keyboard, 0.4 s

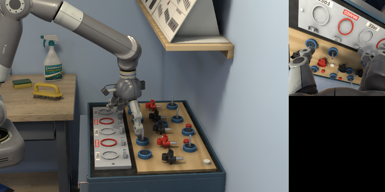R -43 698 1581, 2 100 2, -44 0 90, 139, tips 0 -82 177, 30 124 158, 0 79 179, -30 124 158. Base. Camera 799, 1 35 94, 100 -2 0

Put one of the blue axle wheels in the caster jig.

> d12 r1 w1 i2 e4 l4 x26 thumb 0 9 0 middle 0 -16 0
